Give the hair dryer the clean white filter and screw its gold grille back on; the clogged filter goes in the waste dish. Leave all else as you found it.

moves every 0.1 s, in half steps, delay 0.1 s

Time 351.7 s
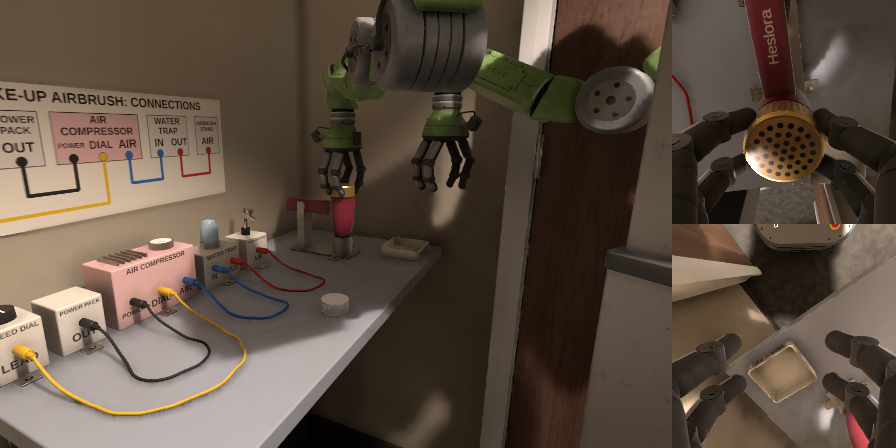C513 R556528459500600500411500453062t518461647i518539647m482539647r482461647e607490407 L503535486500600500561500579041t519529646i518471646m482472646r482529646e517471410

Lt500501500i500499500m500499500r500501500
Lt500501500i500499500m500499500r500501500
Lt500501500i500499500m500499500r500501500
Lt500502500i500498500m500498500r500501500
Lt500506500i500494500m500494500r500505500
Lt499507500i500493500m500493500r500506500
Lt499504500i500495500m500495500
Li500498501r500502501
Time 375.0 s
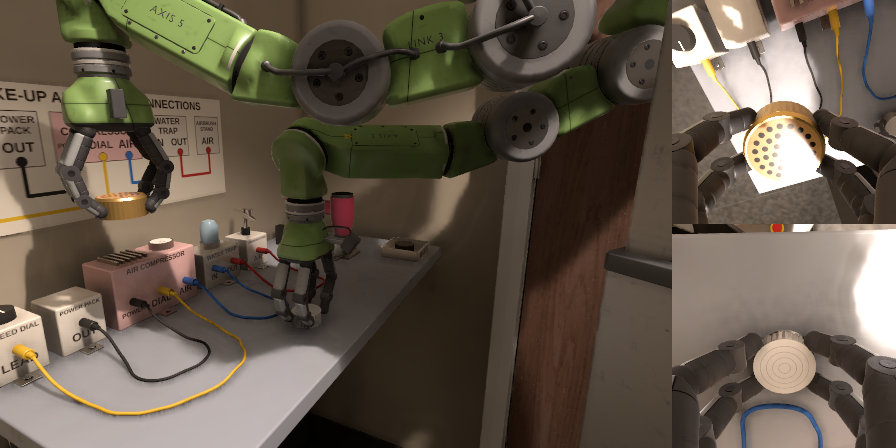C513 R487570396500600500454500411030t518477647i518523647m482525647r482476647e564499398 L431522372501600500575499566039t519528645i518472645m482472646r482528646e502487359

R502488498i500477491m500475491r500523491 Li502539482m502540481r502459480
R502470498 Li502539482m502540481r502459480
R504444504 Li502539482m502540481r502459480
R505418514 Li502539482m502540481r502459480
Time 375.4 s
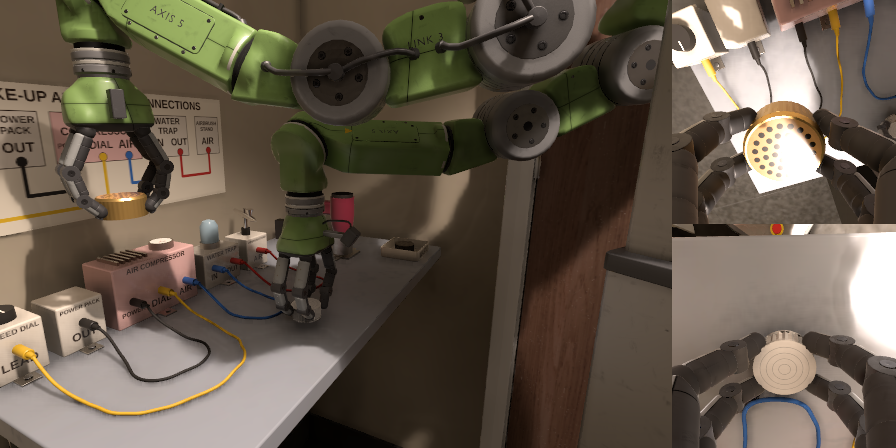C513 R487567396500600500454500411026t519479646i518521646m482524646r482477646e564499398 L431522372501600500575499566039t519528645i518472645m482472646r482528646e502487359

R509402533 Li502539482m502540481r502459480
R513402561 Li502539482m502540481r502459480
R519414587 Li502539482m502540481r502459480
R520430607 Li502539482m502540481r502459480
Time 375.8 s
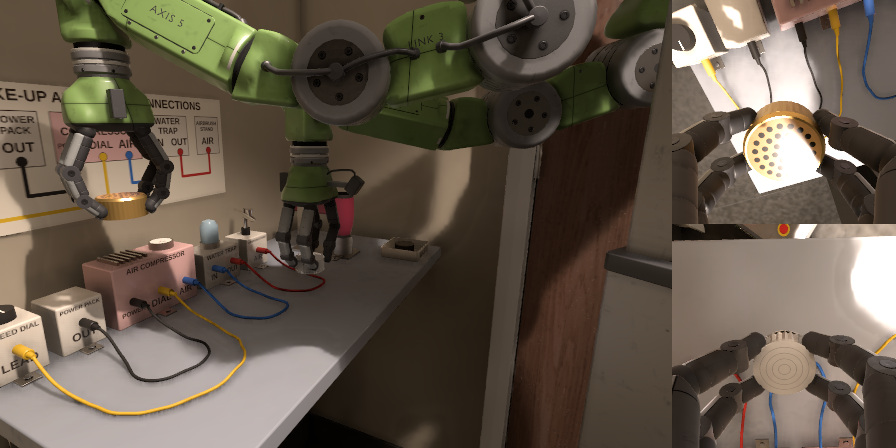C513 R489548405499600500454499411026t519479646i518521646m482523646r482477646e566495401 L431522372501600500575499566039t519528645i518472645m482472646r482528646e502487359

R523442615e501466544 Li502539482m502540481r502459480
R523448617 Li502539482m502540481r502459480
R523448615 Li502539482m502540481r502459480
R523448615 Li502539482m502540481r502459480
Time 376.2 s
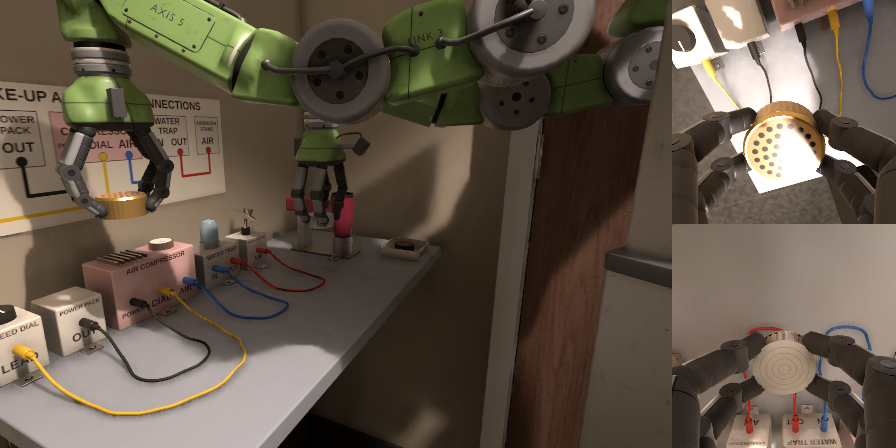C513 R493536428499600500454499411026t519479646i518521646m482523646r482477646e567488410 L431522373501600500575499566039t519528645i518472645m482472646r482528646e502486359

R523446617 Li502539482m502540481r502459480
R525448614 Li502539482m502540481r502459480
R523446615 Li502539482m502540481r502459480
R523448615 Li502539482m502540481r502459480
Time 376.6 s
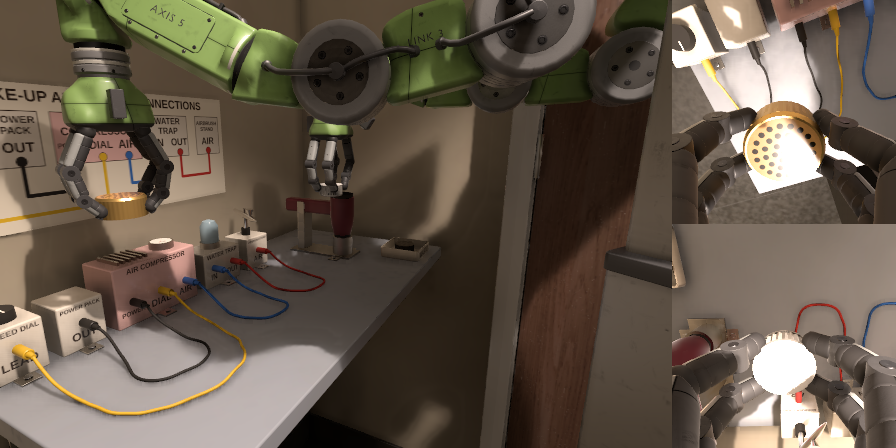C513 R497526452500600500454499411026t519479646i518521646m482523646r482477646e567481420 L431522372501600500575499566039t519528645i518472645m482472646r482528646e502487359

R523452617 Li502539482m502540481r502459480
R525462618e491452563 Li502539482m502540481r502459480e498502500
R522492607e492472557 Li502539482m502540481r502459480
R519536583e495500544 Li502539482m502540481r502459480
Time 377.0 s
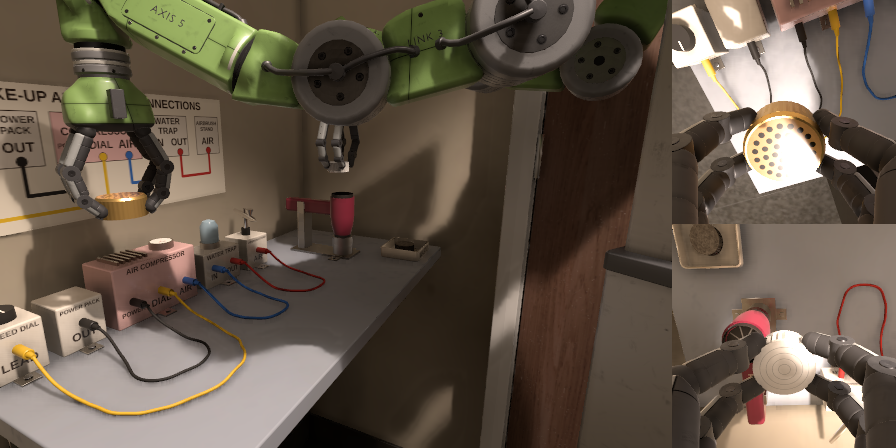C513 R502517476500600500454500411026t519479646i518521646m482523646r482477646e564472432 L431522372501600500575499566039t519528645i518472645m482472646r482528646e502487359

R514564551 Li502539482m502540481r502459480
R508558523 Li502539482m502540481r502459480
R502540504 Li502539482m502540481r502459480
L504498498i502539482m502540481r502459480
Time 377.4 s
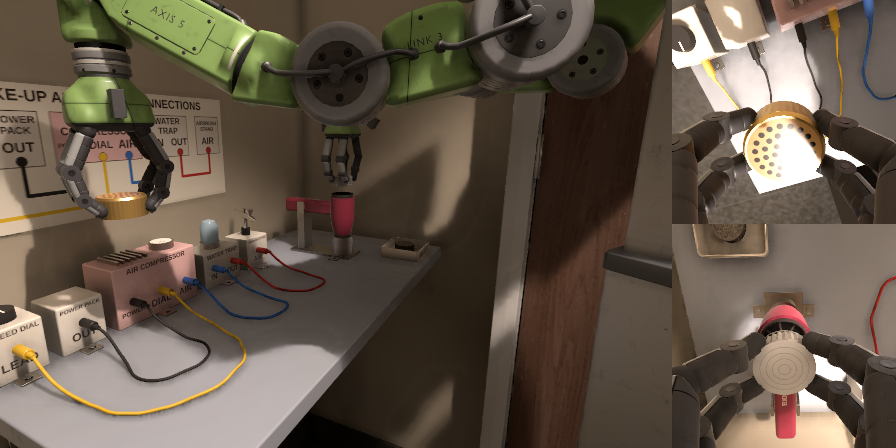C513 R503528486500600499454500411026t519479646i518521646m482523646r482477646e564474439 L431522373501600500575499566039t519528645i518472645m482472646r482528646e502487359

R504504496 Li502539482m502540481r502459480
Li502539482m502540481r502459480
Li502539482m502540481r502459480
R502502500 Li502539482m502540481r502459480
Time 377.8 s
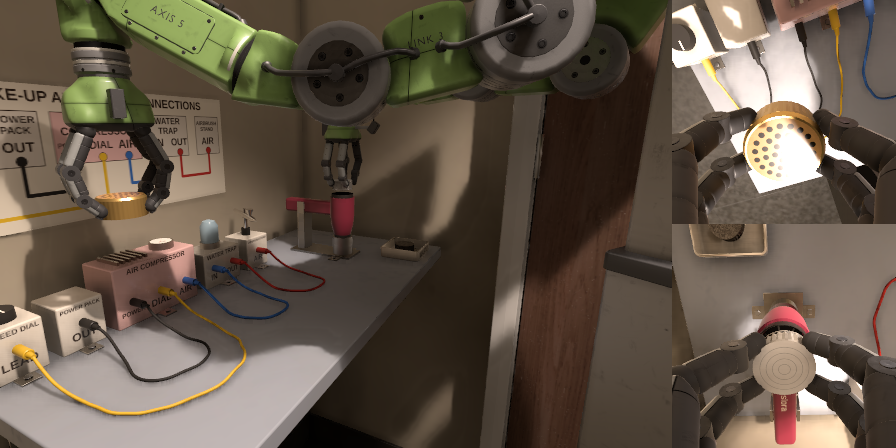C513 R503529486500600500454500411026t519479646i518521646m482523646r482477646e564475439 L431522372501600500575499566039t519528645i518472645m482472646r482528646e502487359

R502508500 Li502539482m502540481r502459480
R502512498 Li502539482m502540481r502459480
R502514498 Li502539482m502540481r502459480
R504516498 Li502539482m502540481r502459480
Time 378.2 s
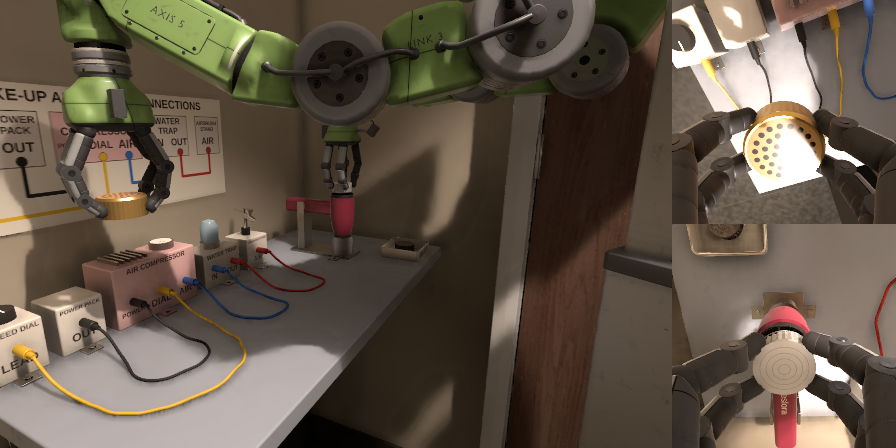C513 R503531486500600500454500411026t519479646i518521646m482523646r482477646e564476439 L431522373501600500575499566039t519528645i518472645m482472646r482528646e502487359

R504516500 Li502539482m502540481r502459480
R504514500t499515495i501479492m501476491r501523492 Li502539482m502540481r502459480
Ri501479492m501476491r501522492 Li502539482m502540481r502459480
Ri501479492m501476491r501522492 Li502539482m502540481r502459480
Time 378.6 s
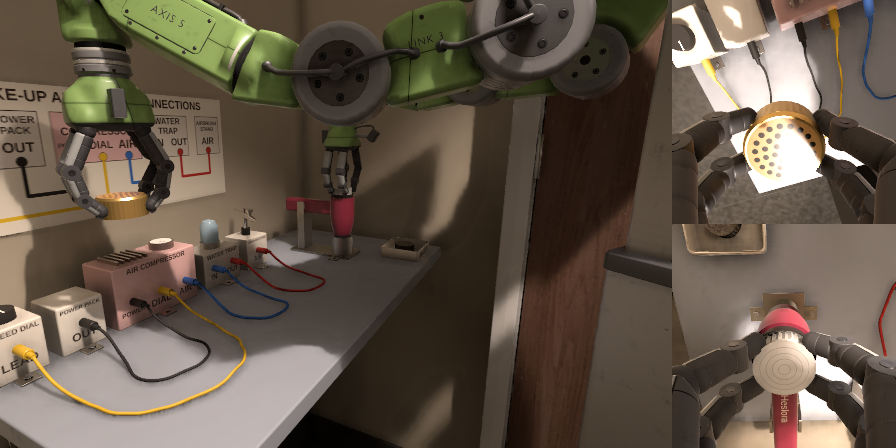C513 R503534486500600500454500411026t519480646i518521646m482523646r482477646e564478439 L431522372501600500575499566039t519528645i518472645m482472646r482528646e502487359

Ri501479492m501476491r501522492 Li502539482m502540481r502459480
Ri501479492m501476491r501523492 Li502539482m502540481r502459480
Rt499508498i501489497m501488497r501512497 L505498510i502539482m502540481r502459480
Rt500500499i500499500m500499500r500501500 L512496525i502539482m502540481r502459480
Rt500499500i500501500m500501500r500499500 L520494549i502539482m502540481r502459480
Rt500499500i500501500m500501500r500499500 L528492572500498500500i502539482m502540481r502459480
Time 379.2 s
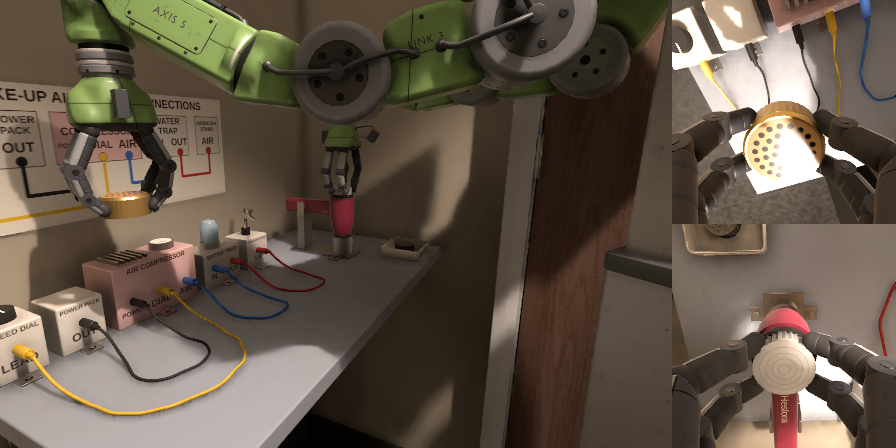C513 R503534486500600500454500411027t519479646i518522646m482524646r482477646e564478439 L432522375501600500575499566039t519528645i518472645m482472646r482528646e502487359

Rt500499500i500502500m500502500r500499500 L533488592i502539482m502540481r502459480
Rt500498500i500502500m500502500r500498500 L540488605500498500500i502539482m502540481r502459480
Rt500492500i500507500m500507500r500493500 L545488613500498502500i502539482m502540481r502459480
Rt499491500i500507500r500492500 L549488612i502539482m502540481r502459480e505488534
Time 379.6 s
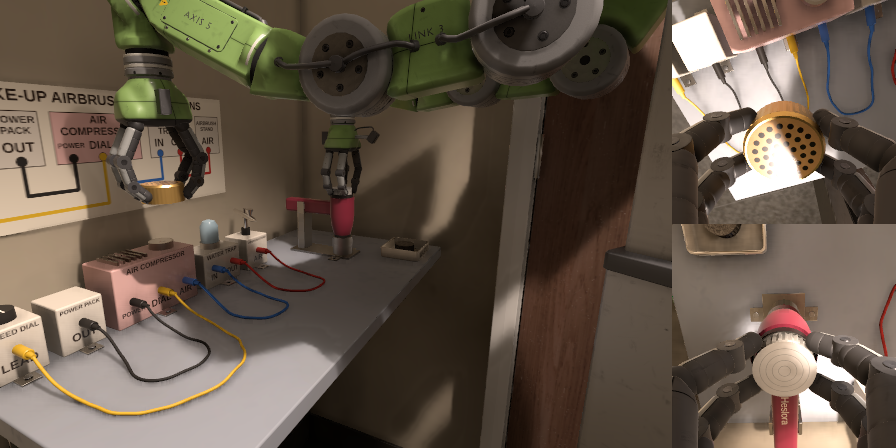C513 R503535486500600500454500411032t519476646i518524646m482527646r482474646e564478439 L438521392500600500574500567039t519528645i518472645m482472646r482528646e505484364

R502486498t499494500m500504500r500496500 L549488611502496500500i502539482m502540481r502459480e497492536
R502468498i500502500m500501500 L551490610i502539482m502540481r502459480
R516452495m500499500 L553488610i502539482m502540481r502459480
R541440491 L557488608502498500500i502539482m502540481r502459480
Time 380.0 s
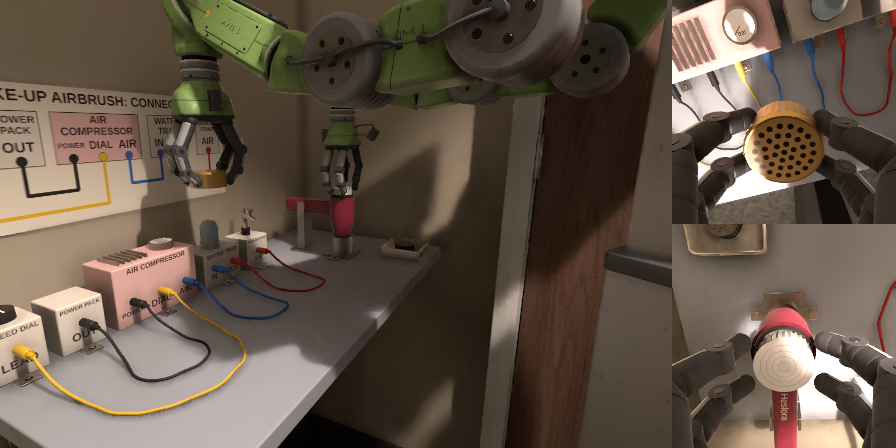C513 R503531486500600500454500411046t518468646i518531646m482532646r482468646e565476438 L449519419500600499573500568039t519528645i518473645m482472646r482528646e505480373

R575448484 L560486606i502539482m502540481r502459480
R609472477e535504485 L564486603502496500500i502539482m502540481r502459480e500486554
R628494472 L568488603i502539482m502540481r502459480
R632502472 L572488601i502539482m502540481r502459480
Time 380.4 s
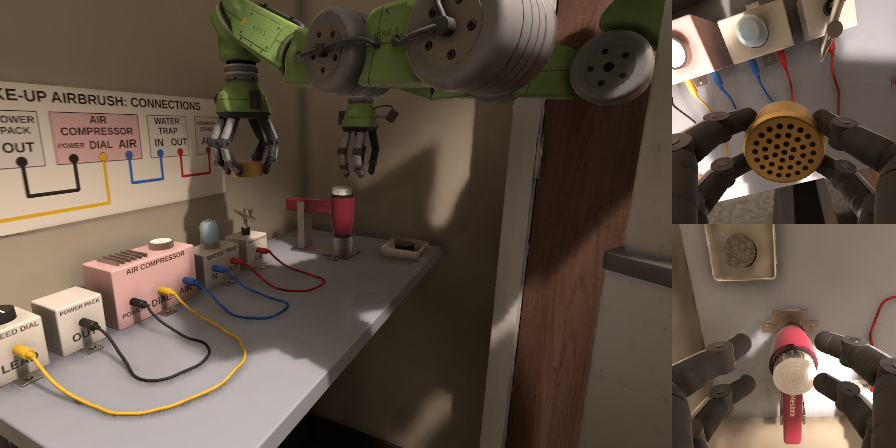C513 R516523483500600500454500411046t518468646i518531646m482531646r482469646e574477434 L459517438500600499572500570039t519528645i518473645m482472646r482528646e505477381

R628504472 L576488596502498500500i502539482m502540481r502459480
R618502473e575520454 L579488592i502539482m502540481r502459480
R598502476e557524463 L583490586502498500500i502539482m502540481r502459480e520474553
R573502482e540520475 L587490583502496502500i503539482m502540481r502459480
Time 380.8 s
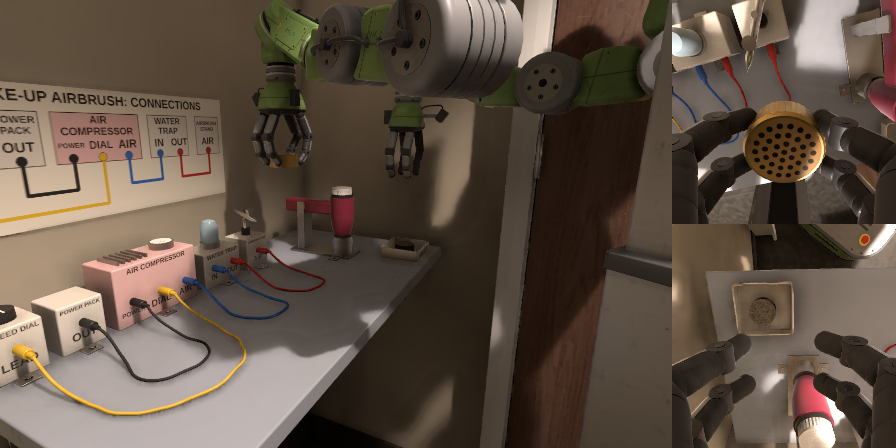C513 R542523478499600501454500411046t518468646i518531646m482531646r482469646e593482423 L474515459500600499571500571039t519528645i518473645m482472646r482528646e507473392

R545500490 L589488581i503539482m502540481r502459480
R522502494 L589494581502498500500i503539482m502540481r502459480
Re500500502 L582508576i503539482m503540481r502459480e526456552
L571536567502498500500i503539482m503540481r502459480
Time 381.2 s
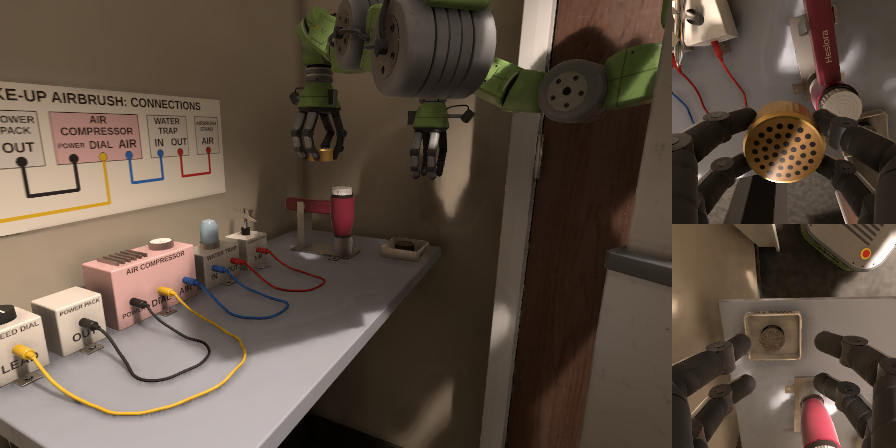C513 R552523476499600500454500411046t518468646i518531646m482531646r482469646e599485419 L492513476499600499569501572039t519528645i518473645m482472646r482528646e513466404

L550560546i503539482m503540481r502459480e517520535
L524572518i503539482m503540481r502459480
L504562502i503539482m503540481r502459480
L498546496i503539482m503540481r502459480
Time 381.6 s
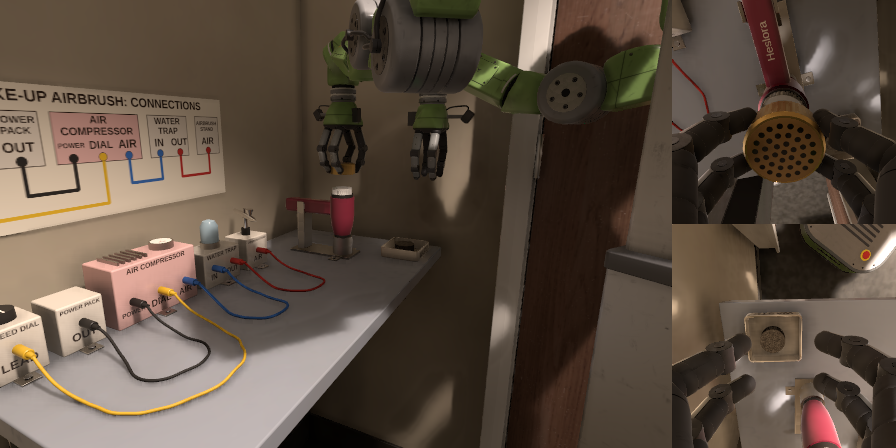C513 R552524476500600500454500411046t518468646i518531646m482531646r482469646e599486419 L504525487499600499569501573039t519528645i518473645m482472646r482528646e517468411

Re498498502 L498528494i503539482m503540481r502459480e498530500
Li503539482m503540481r503459480
Li503539482m503540481r503459480
Li503539482m503540481r503459480
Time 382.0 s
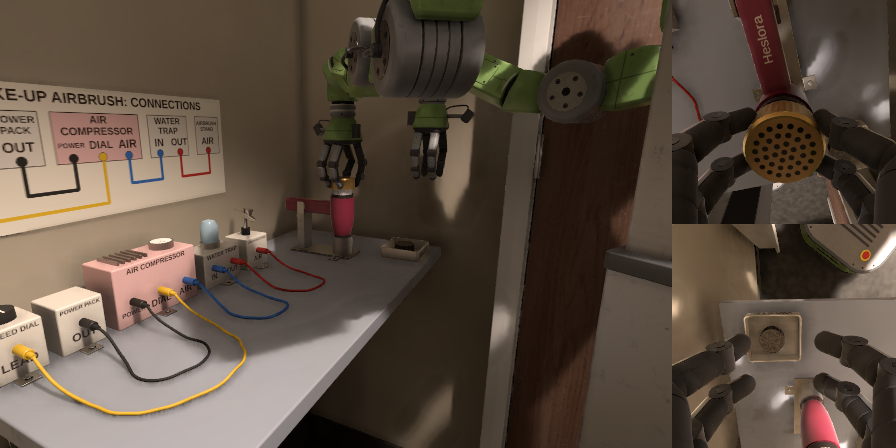C513 R552524475500600500454500411046t518468646i518531646m482531646r482469646e599485419 L503531486500600500569501573039t519528645i518473645m482472646r482528646e517472410

L500500498i503539482m503540481r503459480
Li503539482m503540481r503459480
Li503539482m503540481r503459480
Li503539482m503540481r503459480
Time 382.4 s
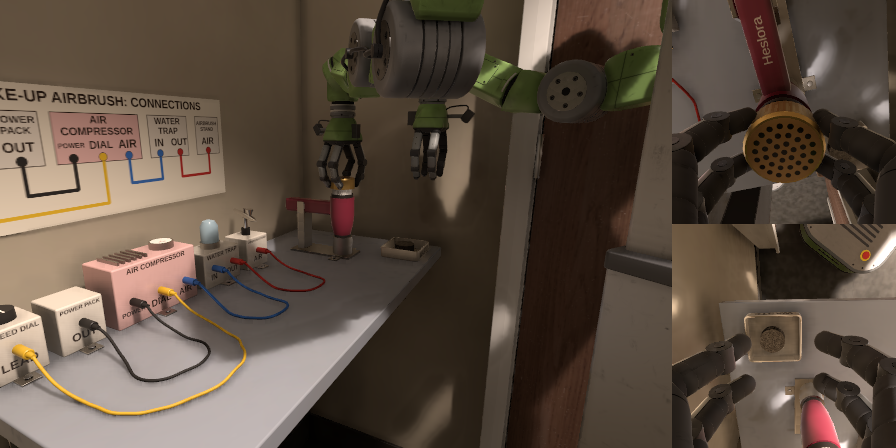C513 R552524476500600500454500411046t518468646i518531646m482531646r482469646e599485419 L503531486500600500569500573039t519528645i518473645m482472646r482528646e517472410

Li503539482m503540481r503459480
R500500498 Li503539482m503540481r503459480
Li503539482m503540481r503459480
Li503539482m503540481r503459480
L502498498500498500500i503539482m503540481r503459480
L502504496500486500500i503539482m503540481r503459480e498488502
L500510496500476498500i503539482m503540481r503459480
L500514496500480500500i503539482m503540481r503459480
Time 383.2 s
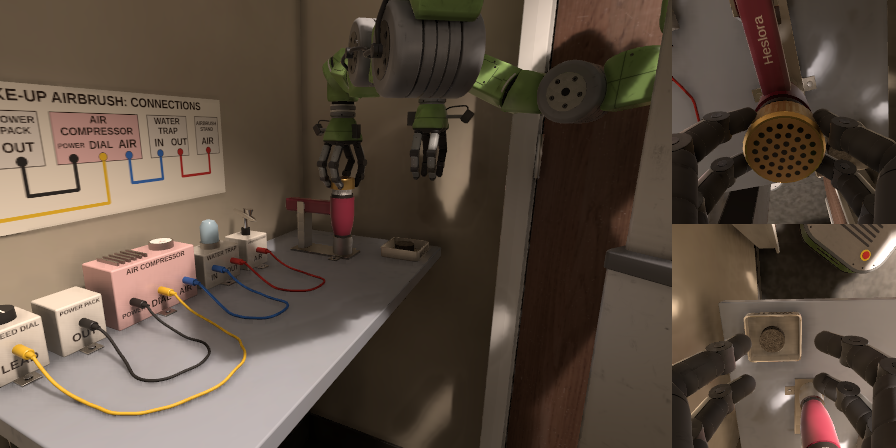C513 R552524476500600500454500411046t518468646i518531646m482531646r482469646e599485419 L503531486500600500566500575039t519528645i518473645m482472646r482528646e517471410

Re498504502 L500514496i503539482m503540481r503459480e498482500
L500510498502498500500i503539482m503540481r503459480e500494500
L500508498i503539482m503540481r503459480
Li503539482m503540481r503459480
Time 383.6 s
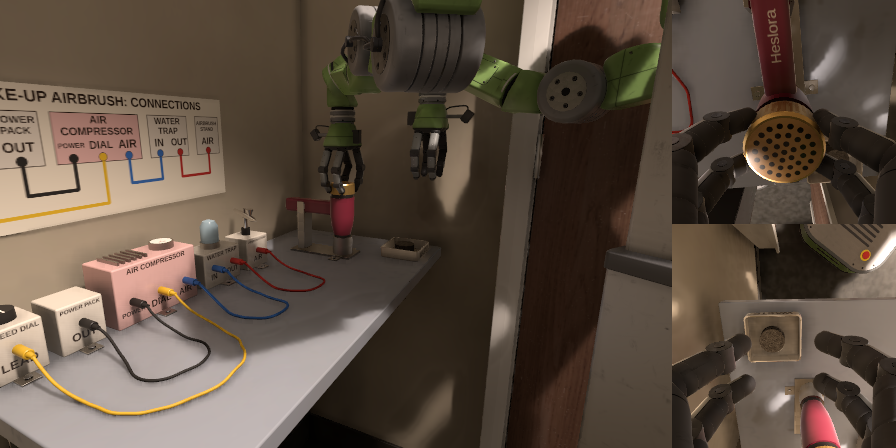C513 R552524476500600500454500411046t518468646i518531646m482531646r482469646e599485419 L503534486500600500559500581039t519528645i518472645m482472646r482528646e517468410

Li503539482m503540481r503459480
Li503539482m503540481r503459480
Li503539482m503540481r503459480
R500498498 L502502498500506500500i503539482m503540481r503459480
Re498498502 L502502498500534500500i503539482m503540481r503459480e500518502
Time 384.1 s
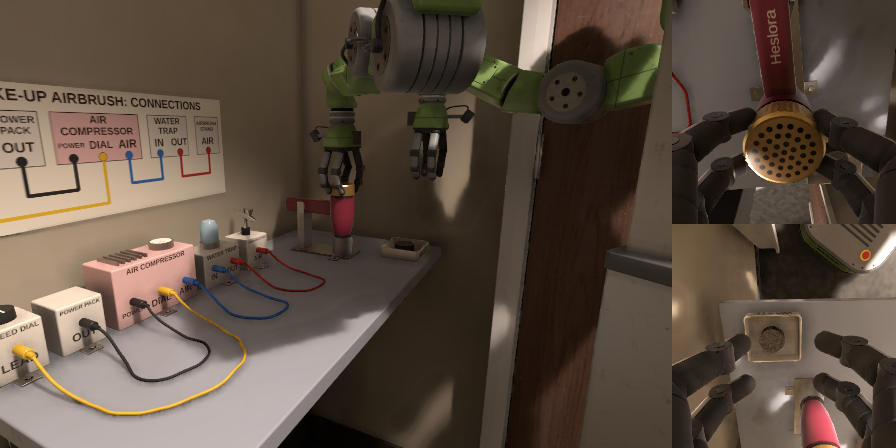C513 R552524476500600500454500411046t518468646i518531646m482531646r482469646e599486419 L503534486500600500559500581039t519528645i518472645m482472646r482528646e517468410

L500502498500566500500i503539482m503540481r503459480
L500502498500594500500i503539482m503540481r503459480
L500502496500610500500i503539482m503540481r503459480
L500502496500618500500i503539482m503540481r503459480
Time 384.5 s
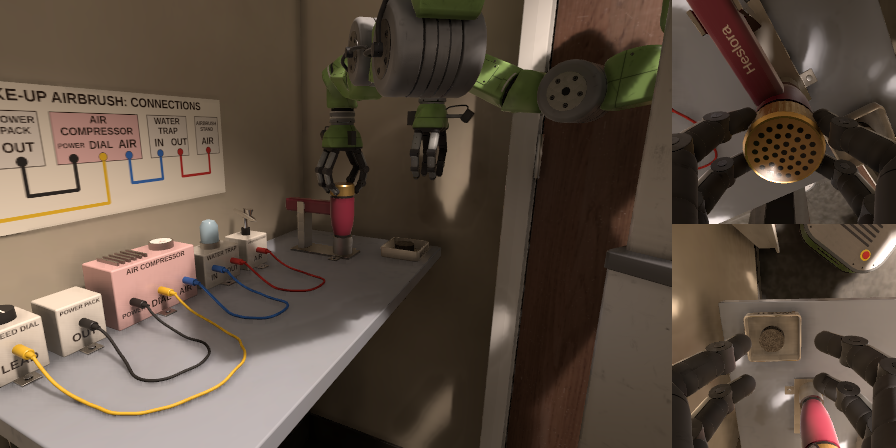C513 R552524476500600500454500411046t518468646i518531646m482531646r482469646e599485419 L503534486500600500590500543039t519528645i518472645m482472646r482528646e517472410

L500502498500620500500i503539482m503540481r503459480
L500502498500620500500i503539482m503540481r503459480
L498502498500620500500i503539482m503540481r503459480
L498502498500620500500i503539482m503540481r503459480
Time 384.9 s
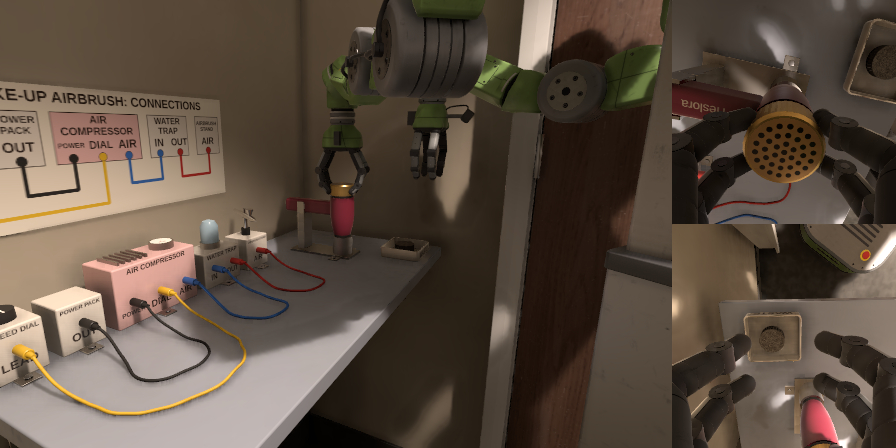C513 R552524476500600500454500411046t518468646i518531646m482531646r482469646e599485419 L503534486500600500592500461039t519528645i518473645m482472646r482528646e517475410

L498502498500620500500i503539482m503540481r503459480
L498502498500620500500i503539482m503540481r503459480
L498502498500620500500i503539482m503540481r503459480
L498502500500620500500i503539482m503540481r503459480
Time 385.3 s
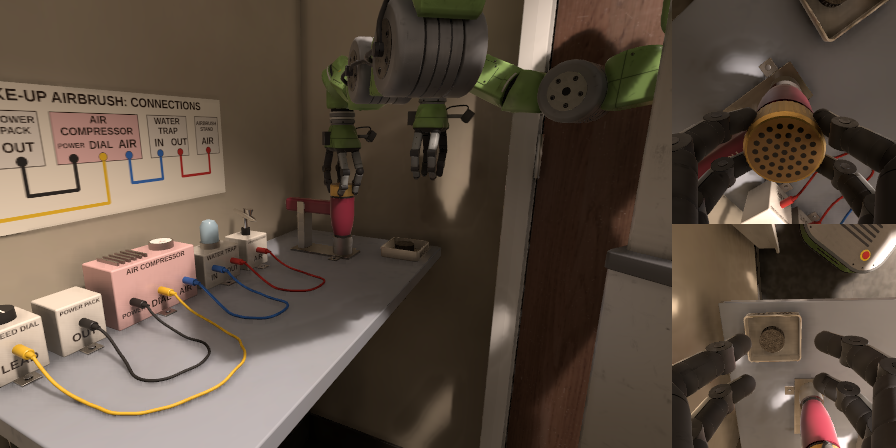C513 R552524476500600500454500411046t518468646i518531646m482531646r482469646e599485419 L503535486500600500532500405039t519528645i518473645m482472646r482528646e517478410

L498502500500618500500i503539482m503540481r503459480
L498502500500620500500i503539482m503540481r503459480
L498502500500620500500i503539482m503540481r503459480
L498502500500620500500i503539482m503540481r503459480
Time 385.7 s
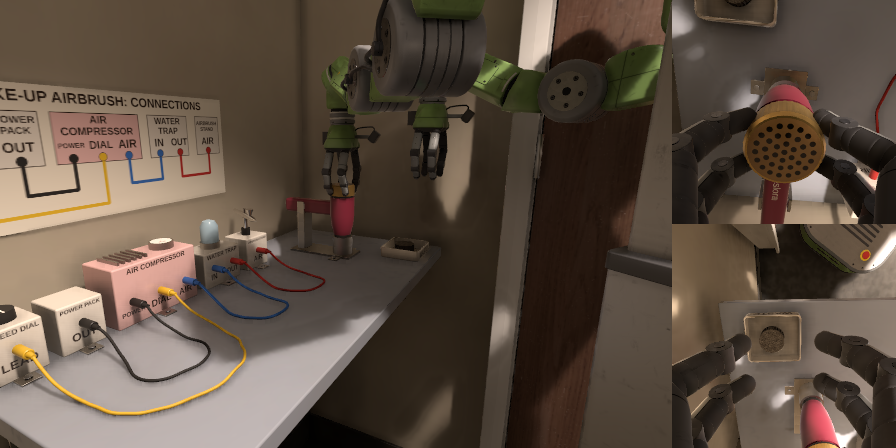C513 R552524475500600500454500411046t518468646i518531646m482531646r482469646e599485419 L503535486501600500451500413039t519528645i518472645m482472646r482528645e516481411

L498502500502620500500i503539482m503540481r503459480
L498502500502620500500i503539482m503540481r503459480
L498502500500620500500i503539482m503540481r503459480
L500502500500620500500i503540481m503540481r503459480
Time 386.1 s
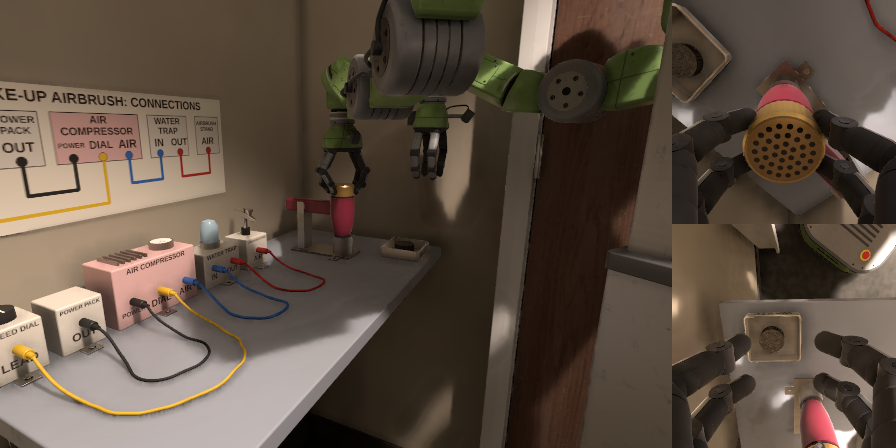C513 R552524475500600500454500411046t518468646i518531646m482531646r482469646e599485419 L503535486500600500402500479039t519528645i518472645m482472646r482528645e516484411

L500502500502618500500i503540481m503540481r503459480
L500502498502620500500i503539481m503540481r503459480
L500502498500620500500i503540481m503540481r503459480
L500502498500620500500i503539482m503540481r503459480
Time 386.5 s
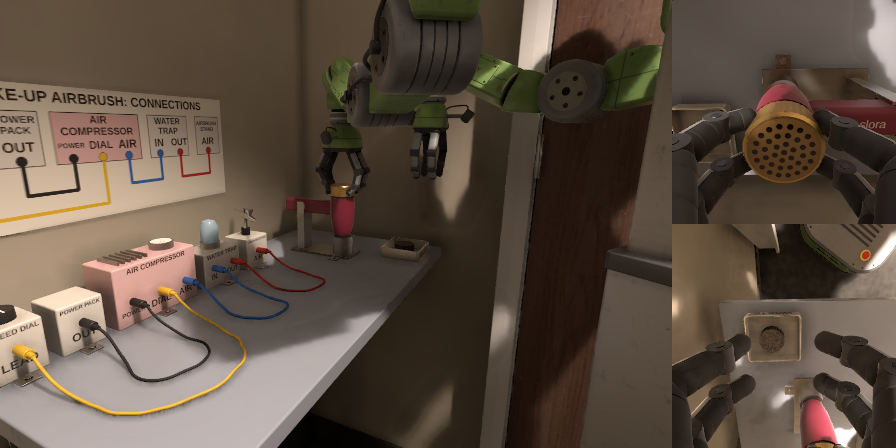C513 R552524476500600500454500411046t518468646i518531646m482531646r482469646e599485419 L503535486500600500419500559039t519528645i518472645m482472646r482528645e516487412

L500502498502618500500i503539482m503540481r503459480
L500502498502620500500i503539482m503540481r503459480
L500502498500620500500i503539482m503540481r503459480
L500502498500620500500i503539482m503540481r503459480
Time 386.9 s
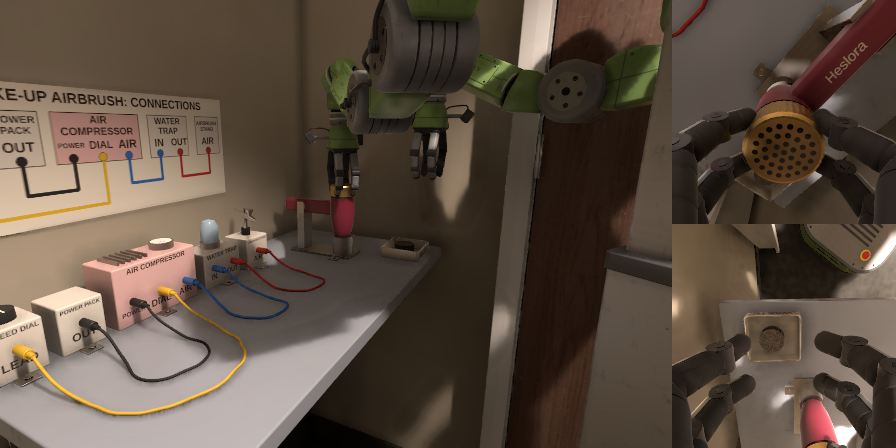C513 R552524476500600500454500411046t518468646i518531646m482531646r482469646e599485419 L503535486500600500490500600039t519527645i518472645m482472646r482528645e516490412

L500502498500614500500i503539482m503540481r503459480
L500502496502582500500i503539482m503540481r503459480
L500502496500548500500i503539482m503540481r503459480
L500502498500530500500i503539482m503540481r503459480
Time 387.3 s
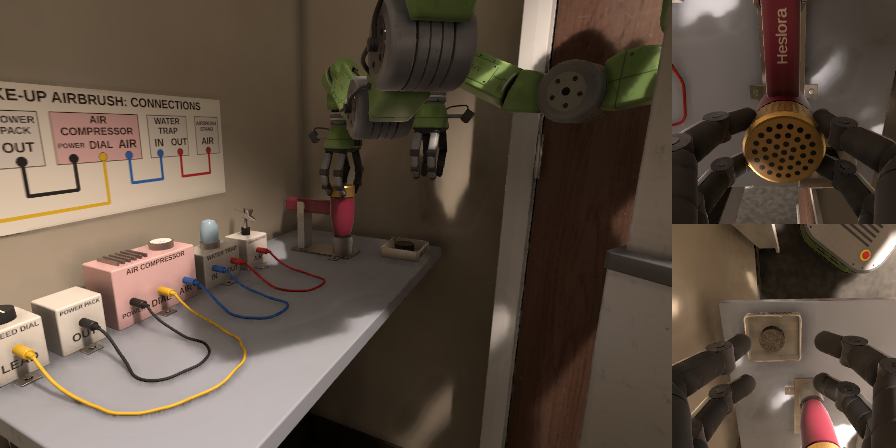C513 R552524476500600500454500411046t518468646i518531646m482531646r482469646e599485419 L503535486500600500556500583039t519528645i518472645m482472646r482528645e516492412

L502502498500526500500i503539482m503540481r503459480
L500502498500526500500i503539482m503540481r503459480
L500502498500526498500i503539482m503540481r503459480
L500502496500522498500i503539482m503540481r503459480
